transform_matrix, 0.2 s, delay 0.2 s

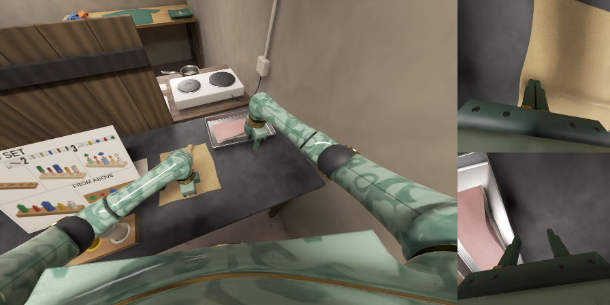R 544 -159 83, 0 1 -100, -98 -21 -1, 52. L 375 121 14, 0 0 -100, 98 18 0, 1. Base. Head -6 55. Camera 123 -7 627, 57 -6 -82, -10 -99 0
right matrix: 0.206 -0.979 0.004 0.544 -0.978 -0.206 0.007 -0.159 -0.006 -0.005 -1.000 0.083; gripper: 0.052
left matrix: -0.178 0.984 0.000 0.375 0.984 0.178 -0.001 0.121 -0.001 0.000 -1.000 0.014; gripper: 0.001
base: 0.000 0.000 0.000
head: -0.101 0.964

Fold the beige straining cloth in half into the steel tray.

left matrix: -0.178 0.984 -0.006 0.323 0.984 0.178 -0.003 0.105 -0.002 -0.007 -1.000 0.012; gripper: 0.006
